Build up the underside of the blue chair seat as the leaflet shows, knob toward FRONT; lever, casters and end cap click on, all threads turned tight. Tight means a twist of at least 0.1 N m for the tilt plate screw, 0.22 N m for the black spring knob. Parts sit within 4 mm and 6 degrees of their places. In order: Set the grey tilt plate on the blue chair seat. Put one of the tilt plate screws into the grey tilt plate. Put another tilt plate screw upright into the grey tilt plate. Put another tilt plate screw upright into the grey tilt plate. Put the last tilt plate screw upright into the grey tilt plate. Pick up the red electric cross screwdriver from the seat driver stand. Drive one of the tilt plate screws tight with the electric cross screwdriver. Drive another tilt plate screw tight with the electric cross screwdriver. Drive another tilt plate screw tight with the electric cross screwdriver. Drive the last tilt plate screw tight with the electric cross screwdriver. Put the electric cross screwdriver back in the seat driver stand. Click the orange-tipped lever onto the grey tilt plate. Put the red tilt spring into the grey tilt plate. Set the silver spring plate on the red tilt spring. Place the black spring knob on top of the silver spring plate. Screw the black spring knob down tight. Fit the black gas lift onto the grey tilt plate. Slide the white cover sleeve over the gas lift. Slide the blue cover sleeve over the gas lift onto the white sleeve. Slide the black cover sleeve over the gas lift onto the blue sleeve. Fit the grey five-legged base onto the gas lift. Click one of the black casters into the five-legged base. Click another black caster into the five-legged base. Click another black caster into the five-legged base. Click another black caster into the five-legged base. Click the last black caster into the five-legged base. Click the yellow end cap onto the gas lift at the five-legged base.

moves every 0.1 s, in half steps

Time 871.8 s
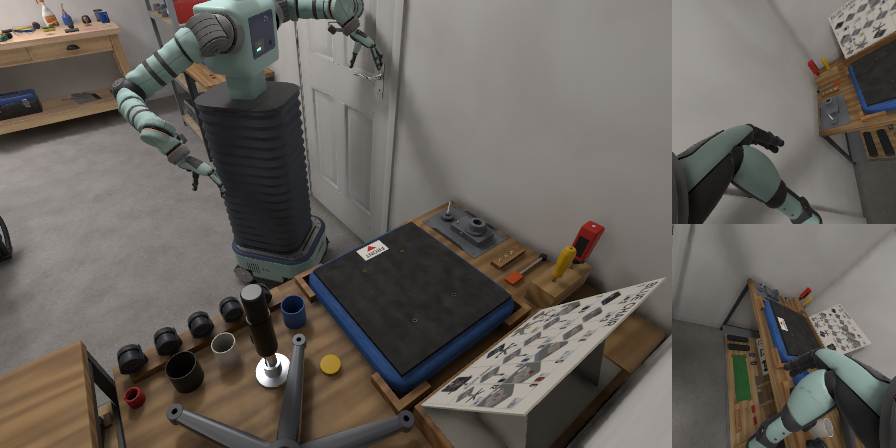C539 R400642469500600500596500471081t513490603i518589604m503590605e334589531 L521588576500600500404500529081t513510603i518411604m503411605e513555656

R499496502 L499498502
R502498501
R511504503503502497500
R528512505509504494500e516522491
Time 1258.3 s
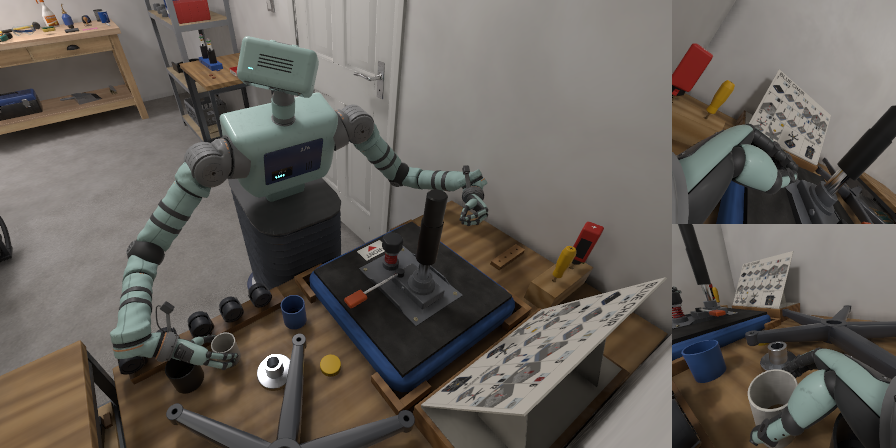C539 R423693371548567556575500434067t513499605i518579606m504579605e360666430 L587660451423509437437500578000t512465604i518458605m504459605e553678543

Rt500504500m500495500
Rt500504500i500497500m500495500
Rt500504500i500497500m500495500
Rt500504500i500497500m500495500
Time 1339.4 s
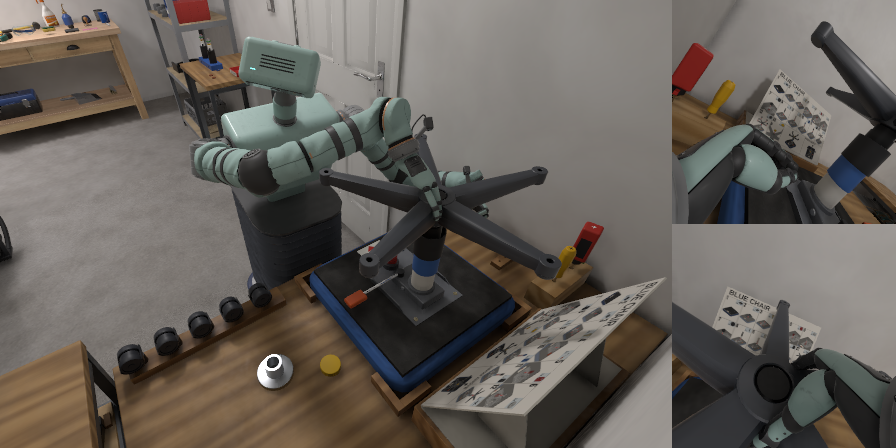C539 R547613407530595508523501403074t511496605i514579605m505585605e457590408 L587660451423509437437500578000t512466604i518458605m504459605e553678544

R493512504
R495504503
R494500502
R492498502
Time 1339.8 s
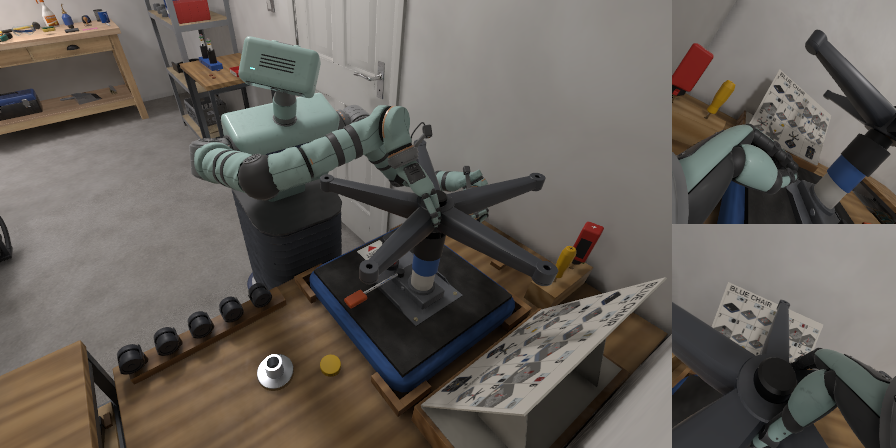C539 R547617407531595508523501403074t511496605i514579605m505585605e457592407 L587660451423509437437500578000t512466604i518458605m504459605e553678544

R492500502
R496500501
R498500501
hold
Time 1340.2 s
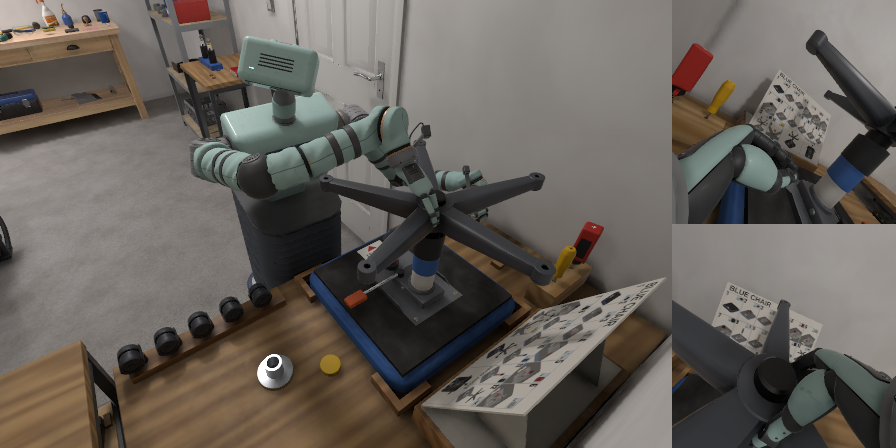C539 R546617407531595508523500403074t511496605i514579605m505585605e457592407 L587660451423509437437500578000t512466604i518458605m504459605e553678543

hold
R496488501
hold
hold
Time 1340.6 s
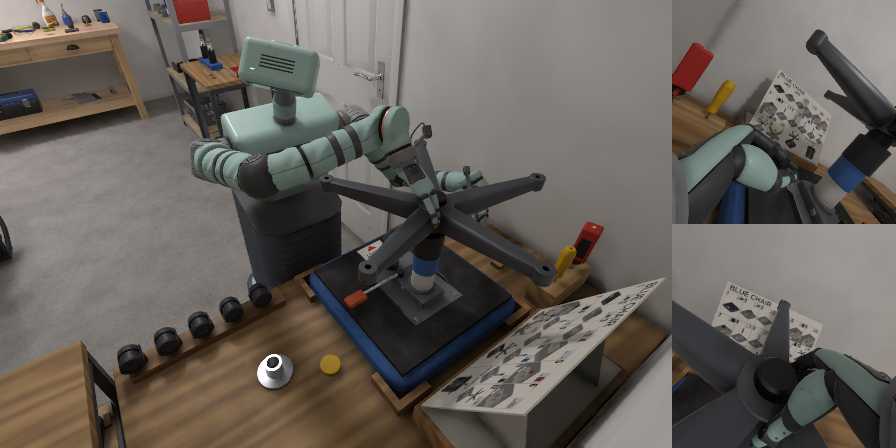C539 R547617407530595508523501403074t511496605i514579605m505585605e457592407 L587660451423509437437500578000t512466604i518458605m504459605e553678543

hold
hold
R494486502t502549496
hold
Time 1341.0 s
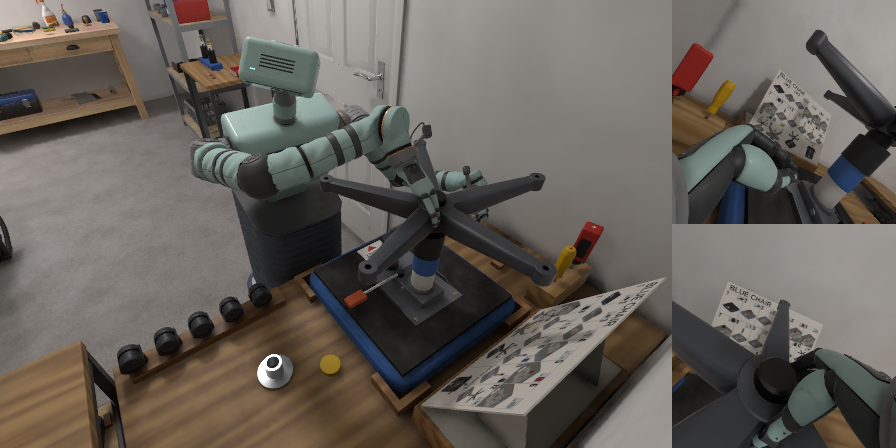C539 R547617407530595508523501403074t511496605i514579605m505585605e457592407 L587660451423509437437500578000t512466604i518458605m504459605e553678543

hold
hold
R495496503500500500500t502532501i502478500m499489501
Rt500507501i501495500m500497500
Rt500499500i500501500m500501500
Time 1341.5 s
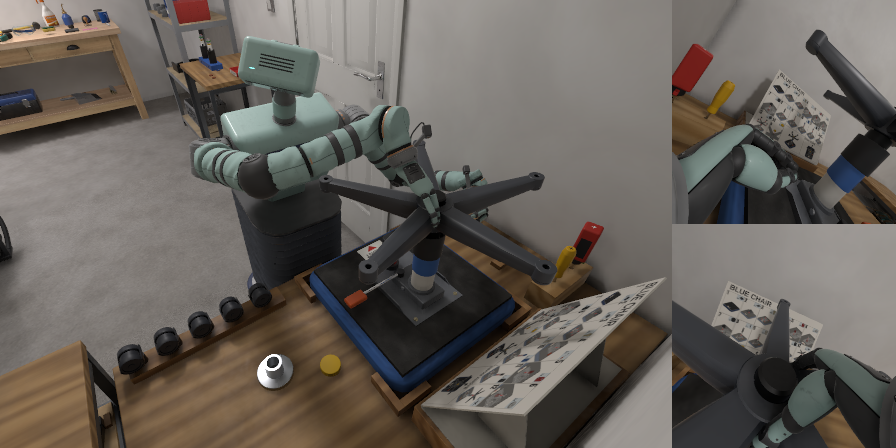C539 R546617407530595508523501403075t510495604i514580605m505586605e457592408 L587660451423509437437500578000t512466604i518458605m504459605e553678544

Rt500499500i500501500m500501500
Rt500499500i500501500m500501500
Ri500502500m500502500
Rt500496498i500509499m499506498
Rt501489494i502518494m499513493
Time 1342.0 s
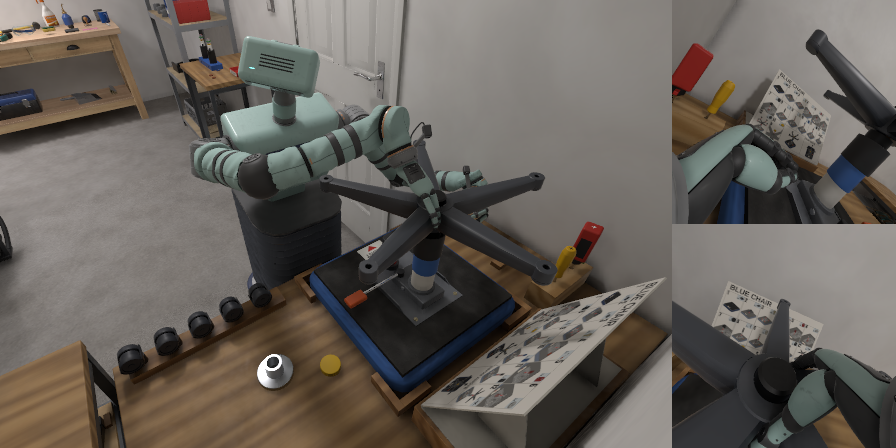C539 R546617407530595508523501403081t510490603i514585605m505591605e457592407 L587660451423509437437500578000t512466604i518458605m504459605e553678543

Rt500487493i503518493m499511494
R496496501t501494496i503508495m499504497
Rt501500500i502501499m499499501
Rt502502501i501498500
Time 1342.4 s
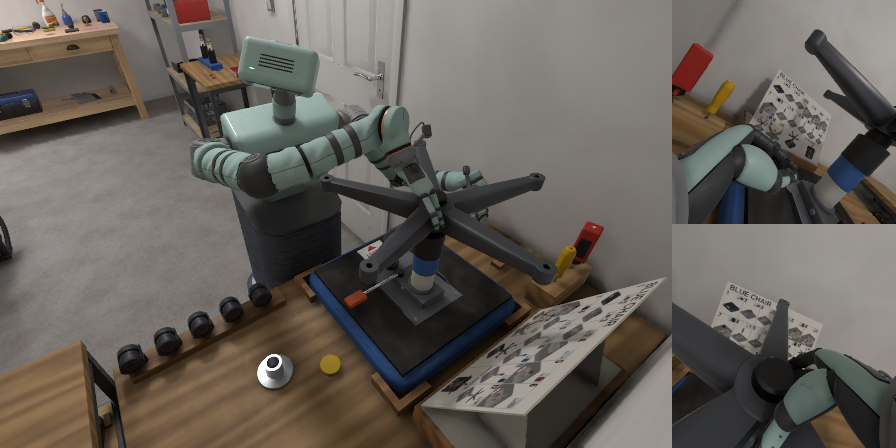C539 R546617407530595508523501403081t512480598i517598600m504599600e457592407 L587660451423509437437500578000t512466604i518458605m504459605e553678543

Rt504501501i500500499
Rt500501500i500502498
Ri500503498
Rt499500500i500503498
Ri500503498
Ri500503498
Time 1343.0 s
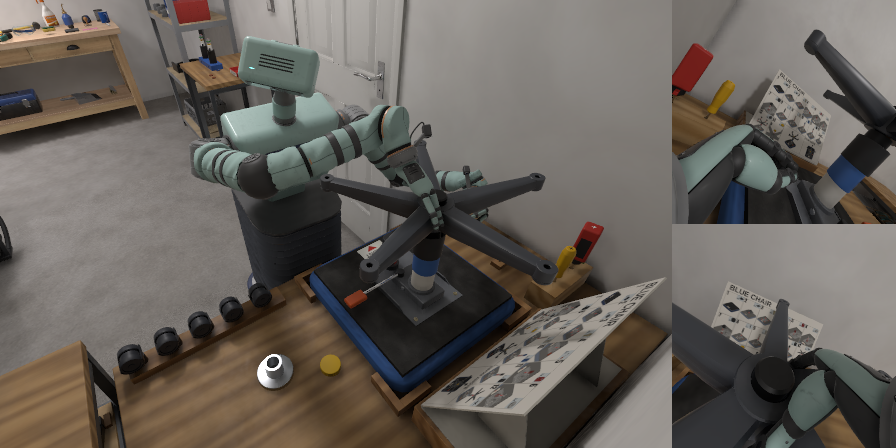C539 R546617407530595508523501403081t513482599i518594602m503598601e457592407 L587660451423509437437500578000t512466604i518458605m504459605e553678543

Ri500503498
Ri500503498
Ri500503498
Ri501503498
Ri501503498
R496496499i500503498
R494496500i500503497
Ri500503497
Ri500503497
Ri500503497
Ri500503497
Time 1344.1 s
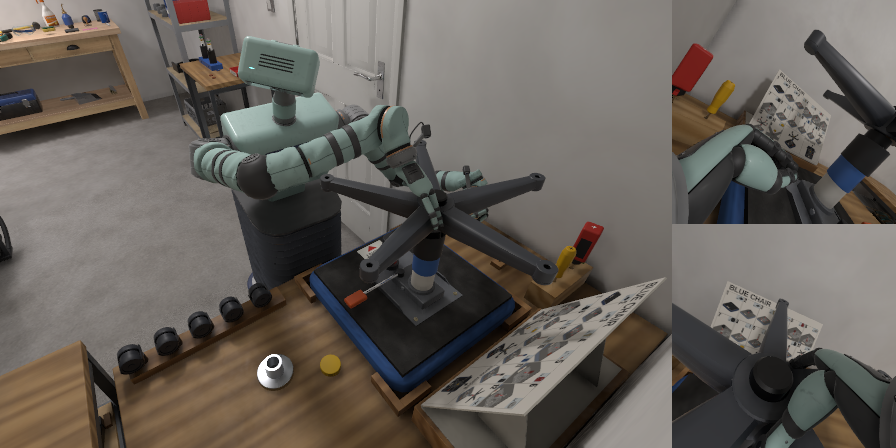C539 R546617407530595508523501403081t513482599i517594602m503598601e456592407 L587660451423509437437500578000t512466604i518458605m504459605e553678543

R499498502i500503497 L481498505500504500500t501501501i500499501m499497501
R499498504i500503497 L456502512500508500500t500513501i500486502m499484502
R499484504499500498500i501503497 L430504519500514500500t500523501i500475501m500475502
R499464502i501503497 L413504523500518500500t500523500i499477499m500476499
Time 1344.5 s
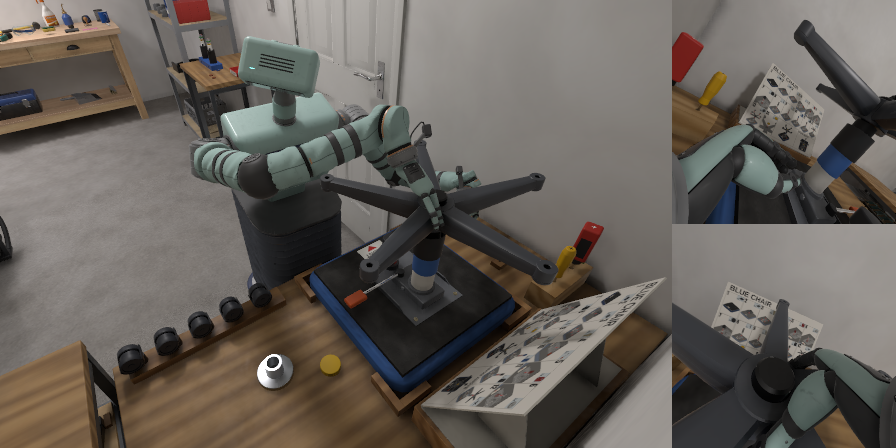C539 R546616407531595508523501403081t513482599i517594602m503598601e457592408 L578661453419509442442500581019t512476605i519446608m503445607e549679547

R497446503i500503497 L405506524500520500500i499481498
R497436503i500503497 L403508524500520500500i499492498m500493499
R496444501i500503497 L403508526498520501500i500497499e461512523
R496460501i500503497 L403508526498522501500e460512519
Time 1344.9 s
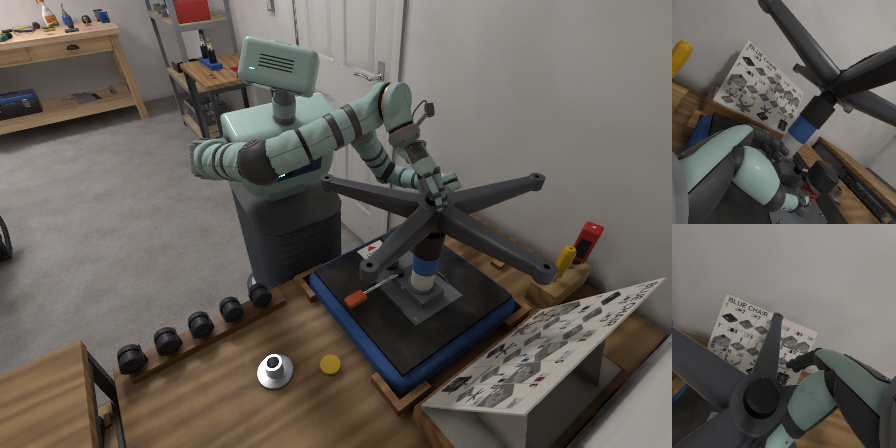C539 R546605408531595508523501403081t513482599i517594602m503598601e457586411 L560663458413509452452500588049t512491605i518430606m503430605e540681554

R498476499i500503497 L403510524500522500500
Ri500503497 L403508524500522500500
R496496501i501503497 L403508524499522498500
Ri501503497 L403510524499520498500
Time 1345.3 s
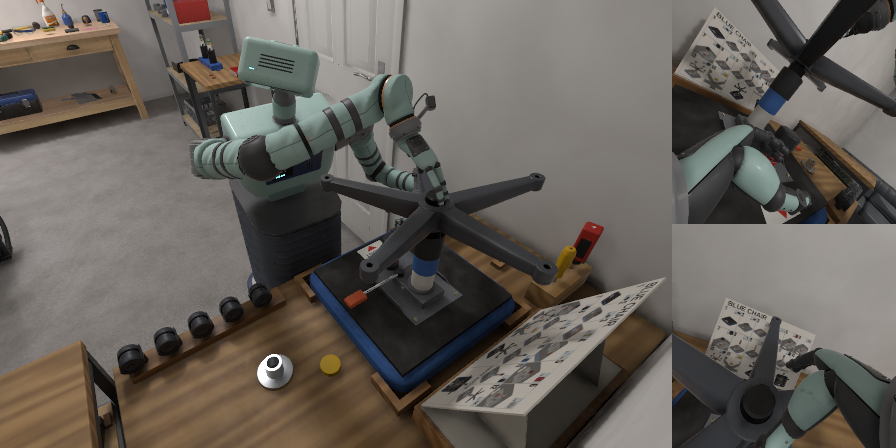C539 R547601407531595508523501403081t513482599i517594602m503598601e458584412 L535666464406509468468500595050t512492605i518429605m503430605e531682560

Ri500503497 L403510524500520500500e459504515
Ri500503497 L403508524500522500500e460504513
Ri500503497 L403508524500522500500e464500514
Ri500503497 L403508524500520500500e464498514
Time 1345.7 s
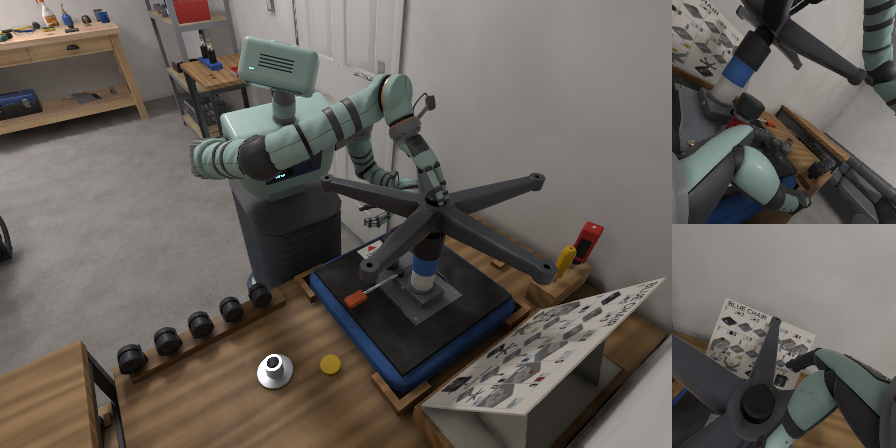C539 R546601407531595508523501403081t513482599i517594602m503598601e458584412 L514669470402508483483500599050t512492605i518429605m503430605e521683564

Ri500503497 L421508521500518500500e470500510
Ri500503497 L446504515500512500500
Ri500503497 L469502506499506498500
Ri501503497 L486500504499504498500
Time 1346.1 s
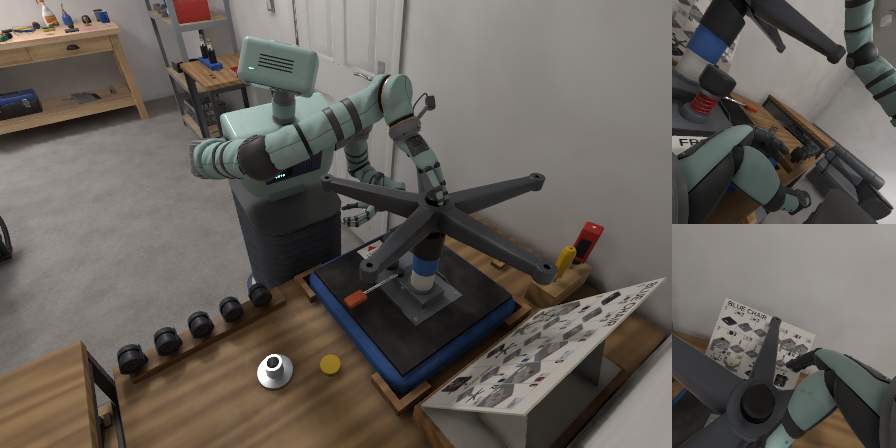C539 R546601407531595508523501403081t513482599i517594602m503598601e458584412 L501670473401509492492500600050t512492605i518429605m503430605e515682566

Ri501503497
Ri500503497
Ri500503497
R497488503i500503497 L498490501e524488506
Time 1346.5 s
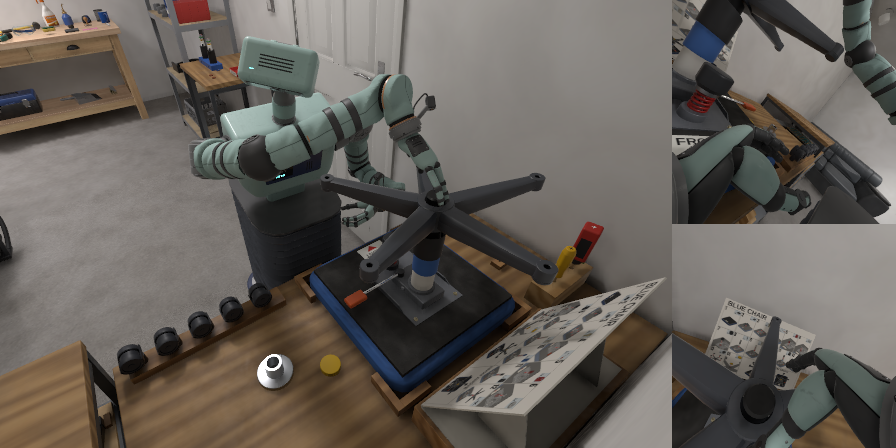C539 R547601407531595508523501403081t513482599i518594602m503598601e458584412 L501670473401509493493500600050t512492605i518429605m503430605e516682566

R495474503498500499500i500503497e498478509 L498478501e555462518
R493458506i500503497e494460516 L499464502e566440522
R494448508i500503497e495452520 L497452503e563430518
R495442505i500503497e498450523 L497446503499498498500e559428511
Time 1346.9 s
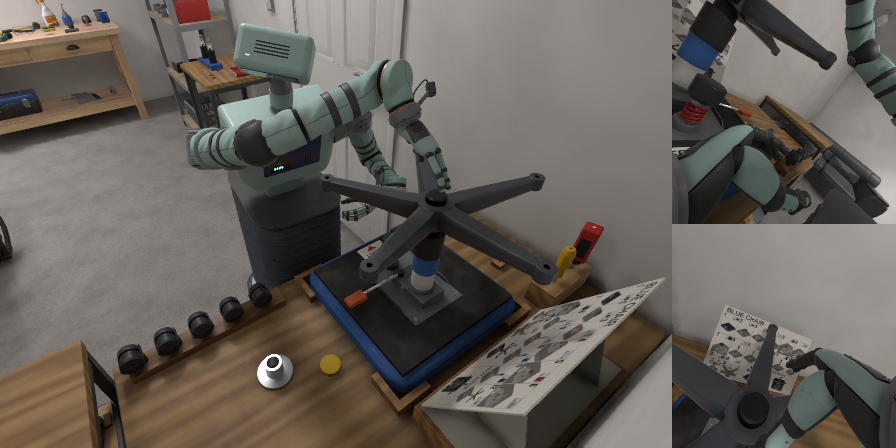C539 R546593408531595507523499403081t513482599i517594602m503598601e457576415 L501663473401509493493501600050t512492605i518429605m503430605e529670571

R496448501i501503497e500456523 L498450501e547436506
R498458499i501503497e499464519 L499458498e532444502
R497460497i500503497e501464518 L499458498e525446500
R498460499i500503497e501464518 L498458501e521446501
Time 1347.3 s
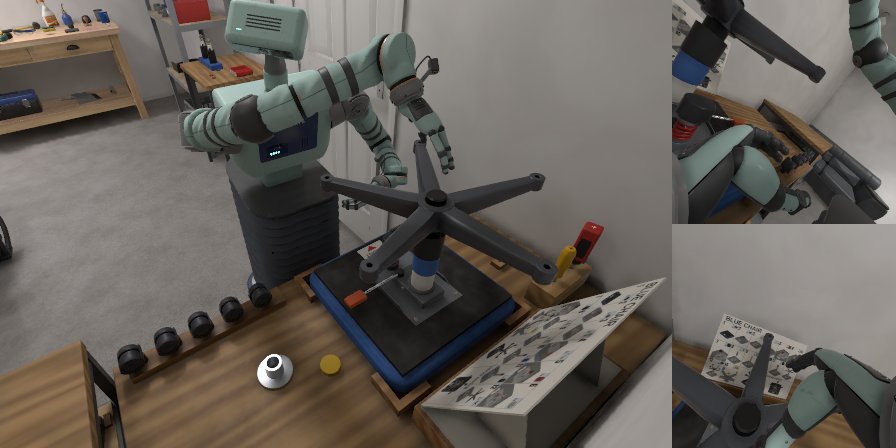C539 R546582408531595507523500403081t513482599i518594602m503598601e456566420 L501652473401509492492501600050t512492605i518429605m503430605e537657572

R496460501i500503497e501466518 L497460503e518448499
R496460501i500503497e501468518 L498460501e518450499
R498464499i500503497e503470518 L498462501e516450498
R499466496i500503497e505472517 L498464501e516450498
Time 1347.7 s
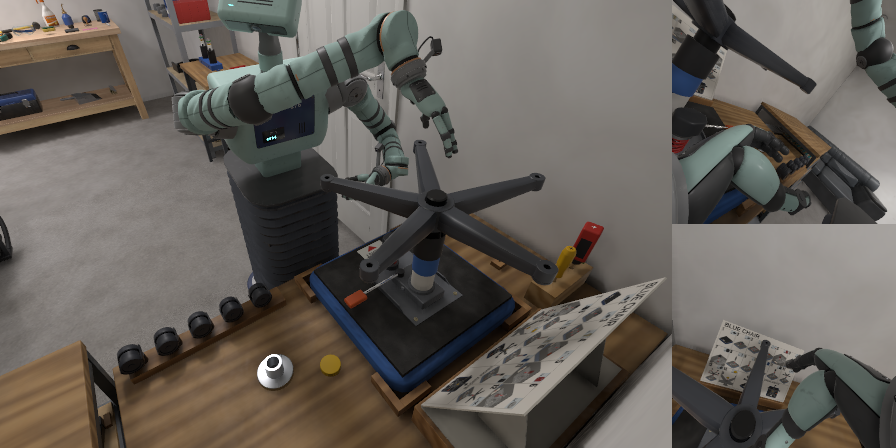C539 R546574408531595507523500403081t513482599i517594602m503598601e456558424 L501644473401509492492501600050t512492605i518429605m503430605e541645573

R498472499500500500500i501503497e504478515 L498470501502500501500e514452496
R498486499i501503497e505490511 L498482501e510464497
R497496497i500503497e505502505 Le508484498
R498500499502500499500i500503497
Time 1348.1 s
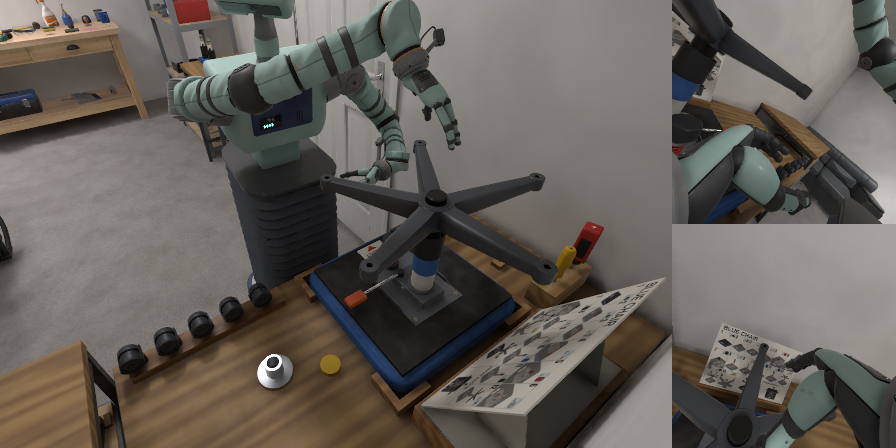C539 R546571408531595507523500403081t513482599i518594602m503598601e456555426 L501640473401508492492500600050t512492605i518429605m503430605e543637573

Ri500503497
Ri500503497
Ri500503497 L496496501
Ri500503497 Le487510497
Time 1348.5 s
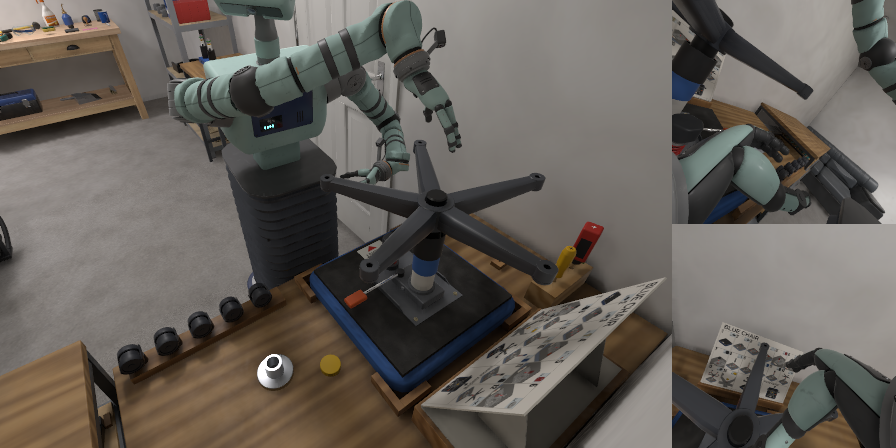C539 R547571407531595508523501403081t513482599i517594602m503598601e457556426 L501640473401508492492500600050t512492605i518429605m503430605e543638573

Ri500503497 Le455530495
Ri501503497 Le430546492
Ri501503497 Le419548485
Ri500503497 L496496501e417546477
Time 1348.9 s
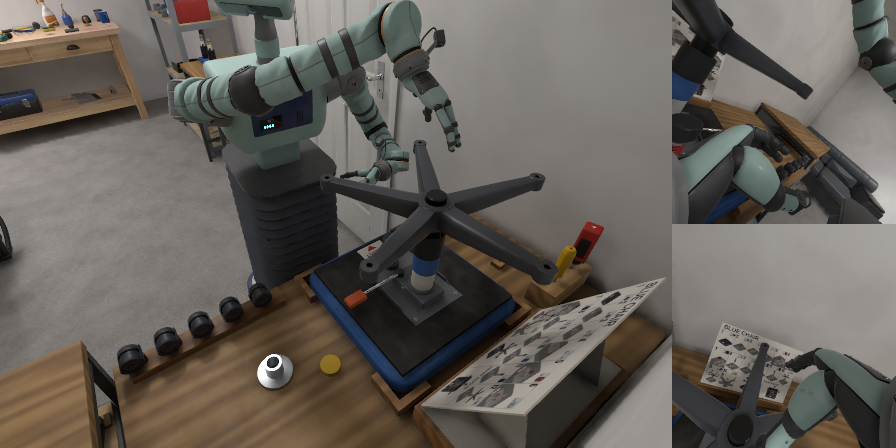C539 R547571407531595508523501403081t513482599i518594602m503598601e457555426 L501640473401509492492500600050t512492605i518429605m503430605e529646571

Ri500503497 Le417542470
Ri500503497 Le419536462
Ri500503497 Le437524465
Ri500503497
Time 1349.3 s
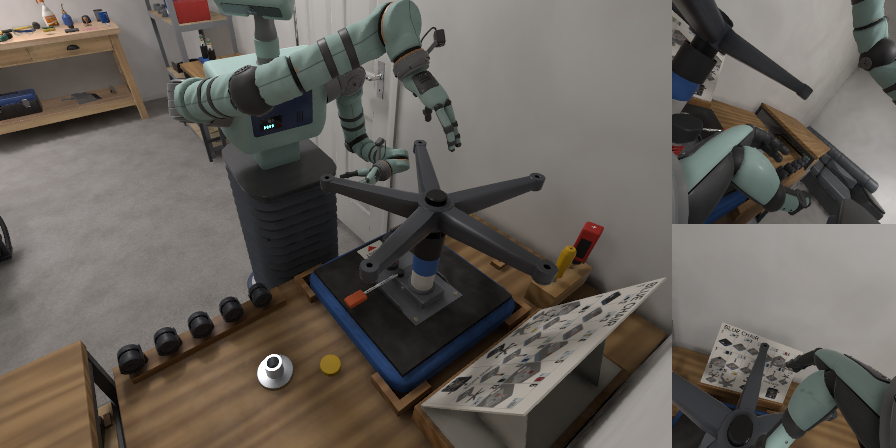C539 R547571407531595508523501403081t513482599i517594602m503598601e457555426 L501640473401509492492500600050t512492605i518429605m503430605e512654564

Ri500503497
Ri500503497 L498496501
Ri501503497
Ri501503497
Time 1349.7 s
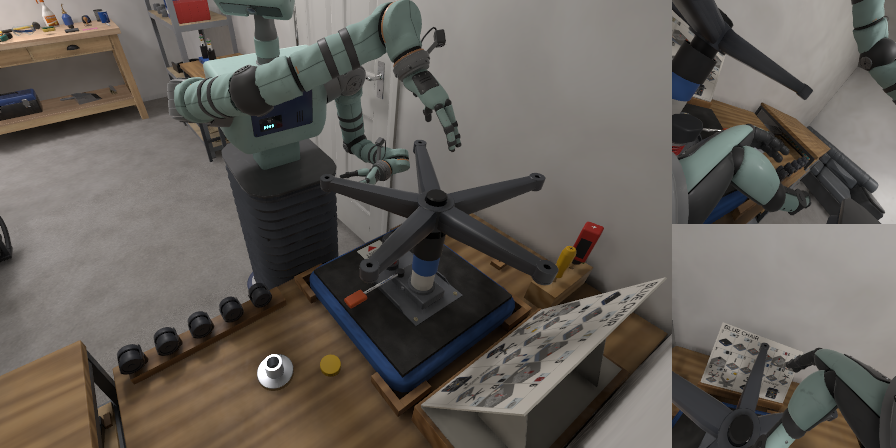C539 R547571407531595508523501403081t513482599i517594602m503598601e457555426 L501640473401509492492500600050t512492605i518429605m503430605e512654564

Ri500503497 B499507500
Ri500503497 B496521499
Ri500503497 B493536497
Ri500503497 B491545497
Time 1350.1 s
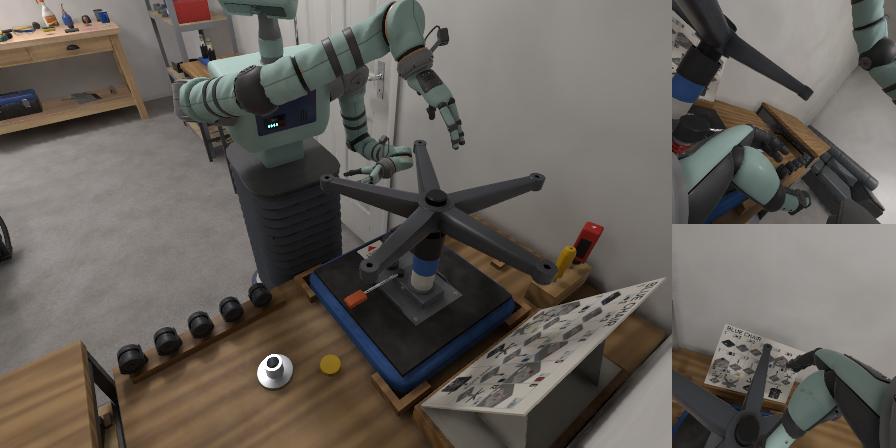C539 R551571411532594509523501403081t513482599i517594602m503598601e463555432 L506640477401509493493499600050t512492605i518429605m503430605e519654569

Ri500503497 B491547497
Ri500503497 B492542497
Ri501503497 B494529498
Ri501503497 B497513499
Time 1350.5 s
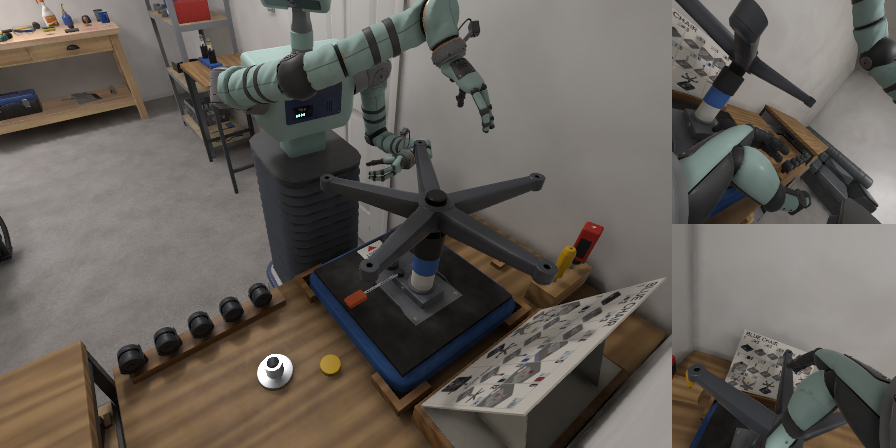C539 R568571425530595507522500402081t513482599i517594602m503598601e476556443 L523640491401508493493500600050t512492605i518429605m503430605e533654580

Ri500503497
Ri500503497
Ri500503497
Ri500503497
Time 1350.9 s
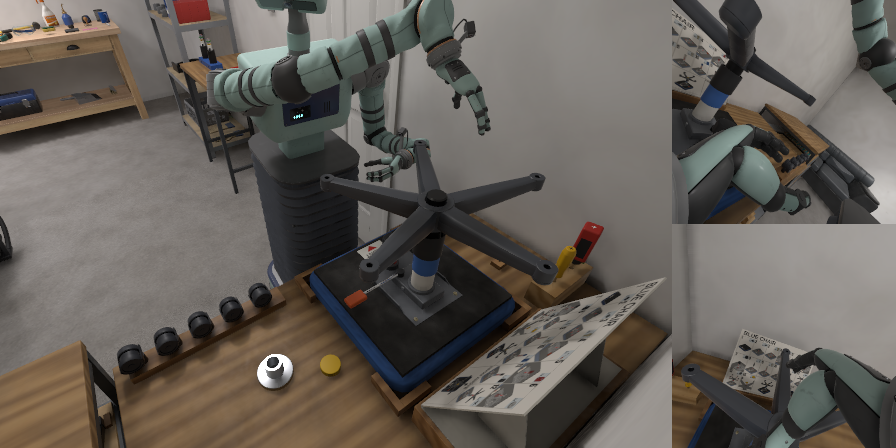C539 R565571422532595508522501402081t513482599i517594602m503598601e476555443 L520640489401509494494499600050t512492605i518429605m503430605e533654581

Ri500503497
Ri500503497
Ri500503497
Ri501503497
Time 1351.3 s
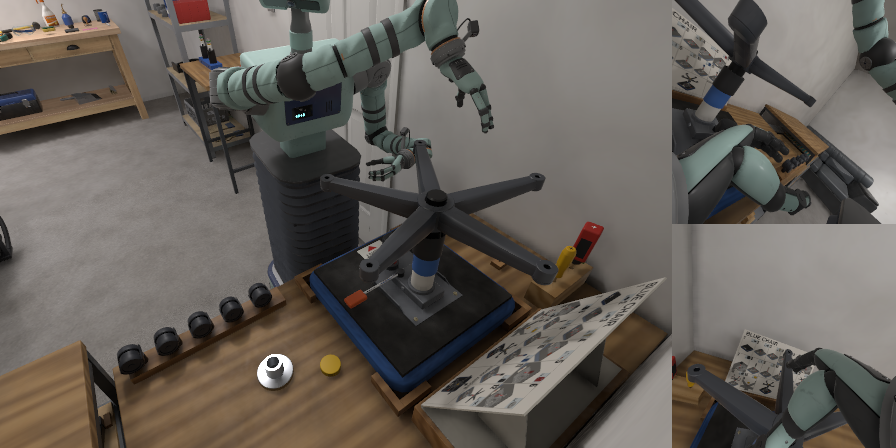C539 R567571424531595508522501402081t513482599i517594602m503598601e476555444 L522640491401509493493500600050t512492605i518429605m503430605e533654581

Ri501503497
hold
Ri500502498m500499500
Rt500502502i500500499m500497501
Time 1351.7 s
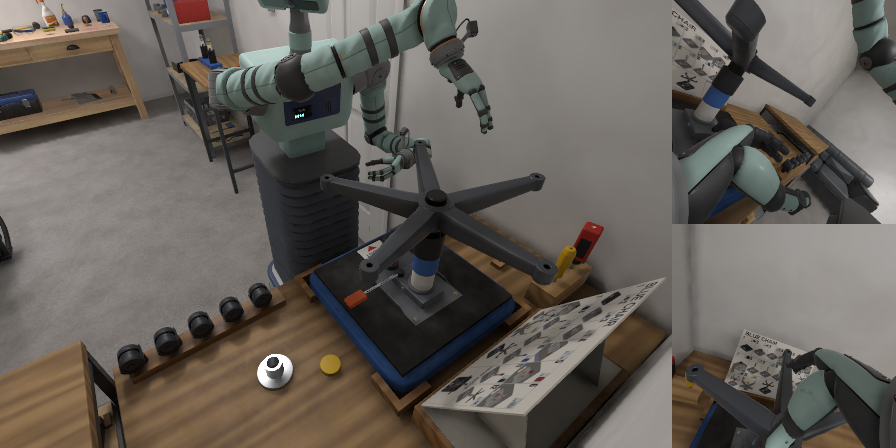C539 R566571424531595508522501402081t513482599i518594602m503598601e477555444 L522640490401509494493500600050t512492605i518429605m503430605e533654581

Rt500505503i500497501m500495503
Rt500507504i500497502m500493504
hold
hold
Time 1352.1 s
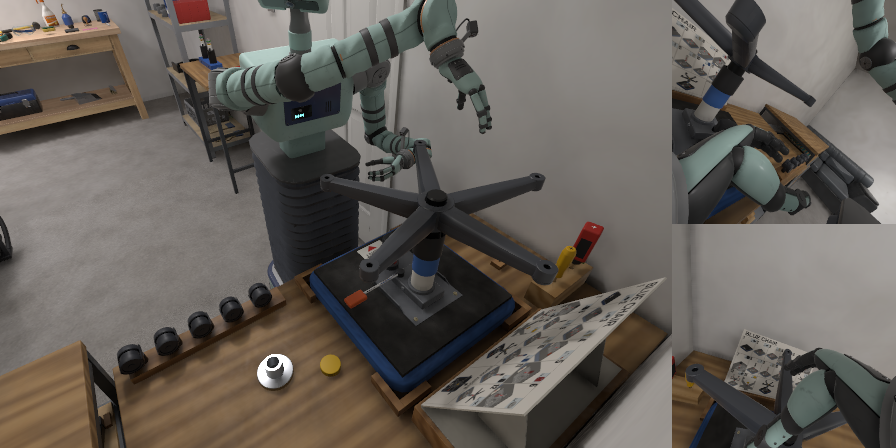C539 R566571424531595508522501402081t513488603i518589604m503591605e476555444 L521640490401509494493500600050t512492605i518429605m503430605e533654581

hold
hold
hold
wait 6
R469510494500498500500t500505501i500497501m500498500
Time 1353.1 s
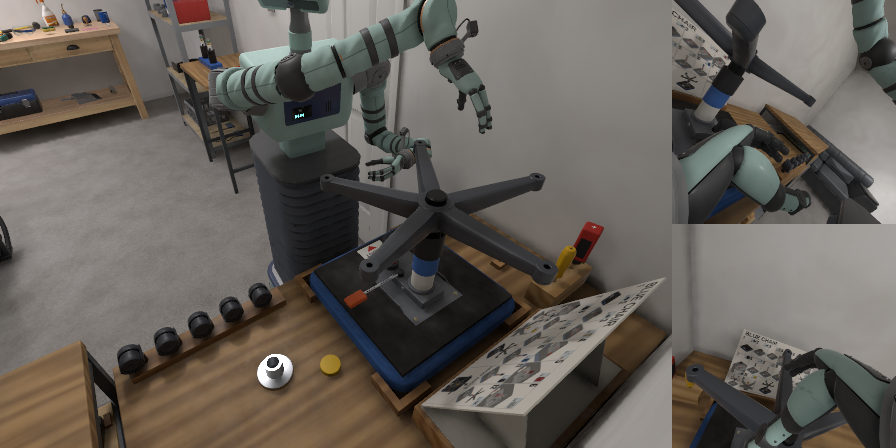C539 R566571424531595508522501402081t513489603i518589604m503590605e476555444 L521640490401509494493500600050t512492605i518429605m503430605e533654581

R442522485501496502500t500510501i500491501m500493500
R419532476503496503500t500509501i500491501m500488500
R406538474503494503500t500507500i500494500m500494500
R403542472503492503500i500496500m500495500
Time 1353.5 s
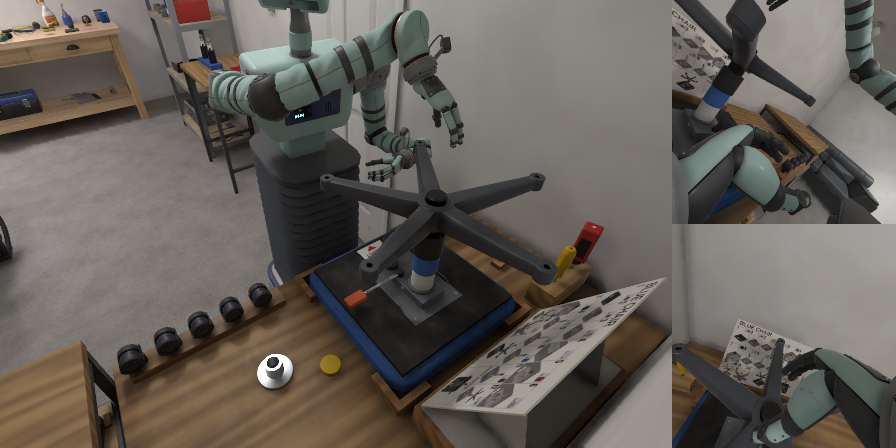C539 R551578419530595509525502403069t513499604i518580605m504580605e461562429 L521640490401509494493500600050t512492605i518429605m503430605e533654581

R405544472502494506500t500508501i500494501
R406548474502494506500t500501500i500499500
R408550473502492506500m500499500
R408550473502492506500
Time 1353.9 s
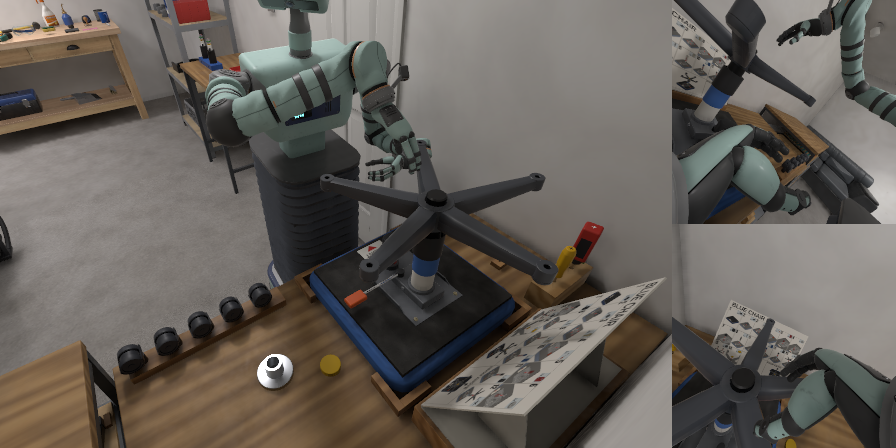C539 R530589413526596511530503405063t513502604i518577605m504578605e441570420 L521640490401509493493500600050t512492605i518429605m503430605e533654581

R408552475500492506500
R411558476500492506500
R414560480500492506500
R415560484500492506500
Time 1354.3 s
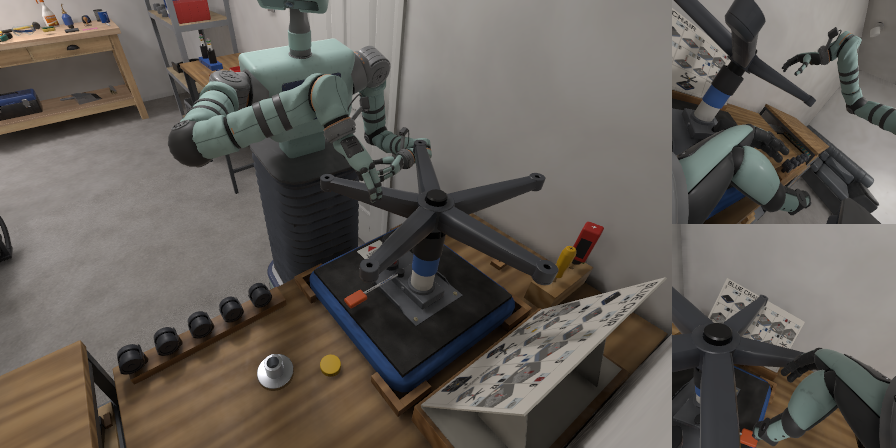C539 R511603407522597512536504407064t513501604i518578605m504578605e420579417 L521640490401509494493500600050t512492605i518429605m503430605e533654581

R416562488498492507500e420544511
R417564491498492507500
R420566495498494507500
R421568499498494507500
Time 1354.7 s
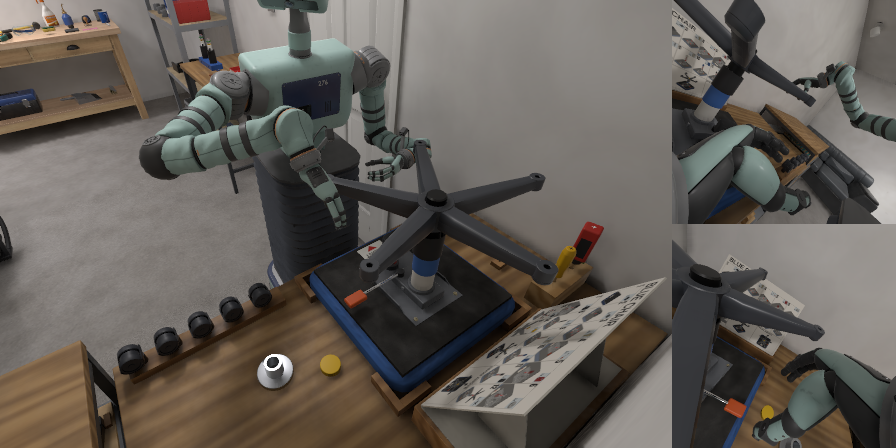C539 R492618404517598511541503409064t513501604i518578605m504578605e401588421 L521640490401509494493500600050t512492605i518429605m503430605e533654581

R421568500498492507500
R424570504498492507500
R425572506495494505500
R426574510495494505500
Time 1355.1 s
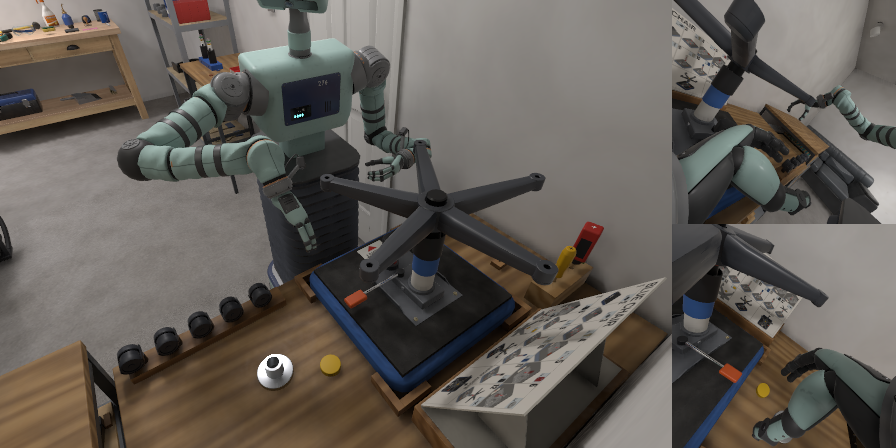C539 R477632404513599510546503411064t513501604i518578605m504578605e384593429 L521640490401509494493500600050t512492605i518429605m503430605e533654581

R428574511496494507500
R430574511496494507500
R433576512495494505500
R436580515495494505500
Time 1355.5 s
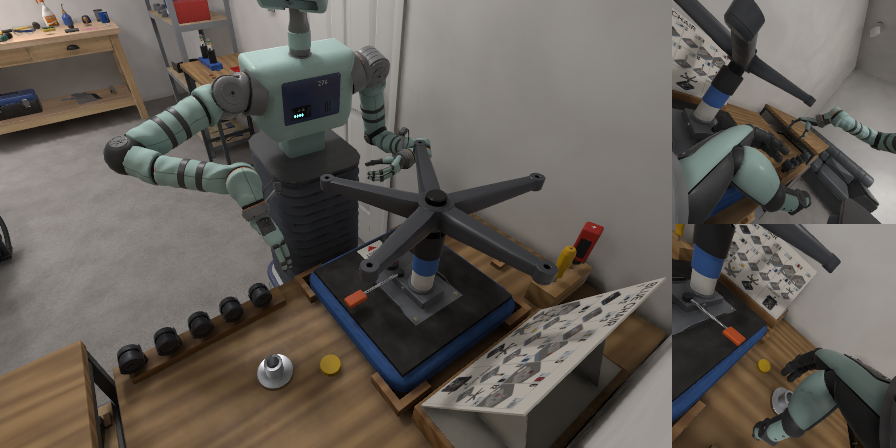C539 R459652406507600506550502414064t513501604i518578605m504578605e372594438 L521640490401509494493500600050t512492605i518429605m503430605e533654581

R438582517494494508500
R441584518494496508500
R447582520493496506500
R459564517493494506500
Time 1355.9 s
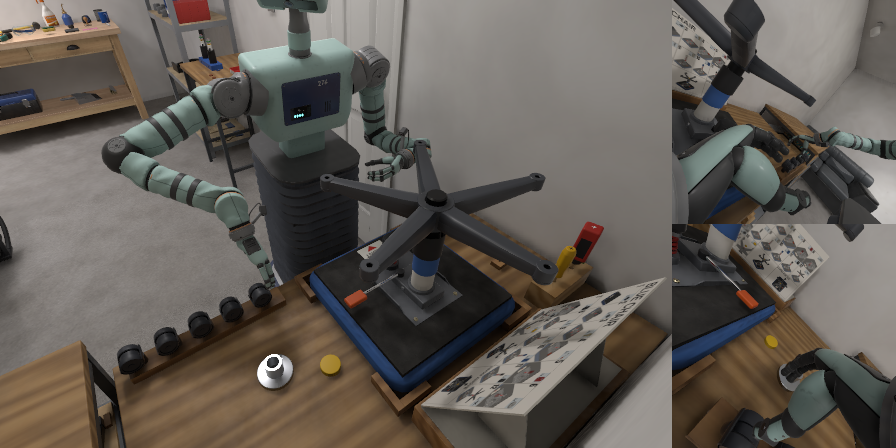C539 R447669409503600503553501415064t513501604i518578605m504578605e365599446 L521640490401509494493500600050t512492605i518429605m503430605e533654581

R472542512
R485522506499500502500
hold
hold
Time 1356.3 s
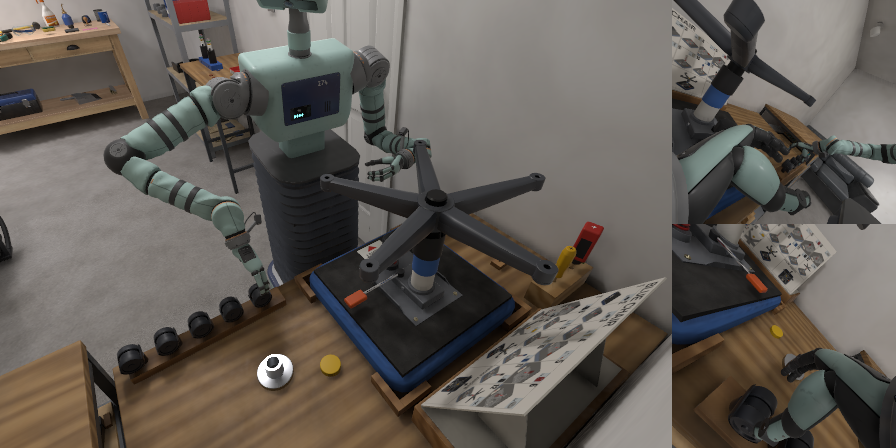C539 R441678411500600500555500417064t513501604i518578605m504578605e364601449 L521640490401509494493500600050t512492605i518429605m503430605e533654581

hold
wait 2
R505496503
hold
R502496501
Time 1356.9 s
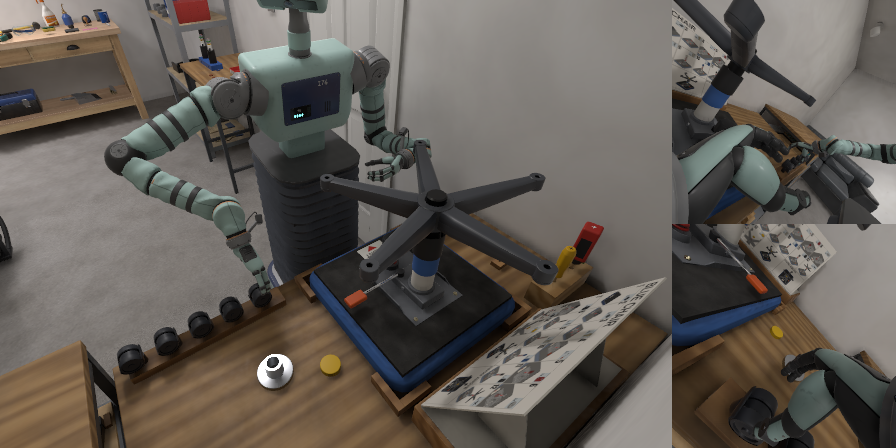C539 R442678411500600500555500417064t513501604i518578605m504578605e364602449 L521640490401509494493500600050t512492605i518429605m503430605e533654581

hold
hold
R502520508
R503542512500498500500
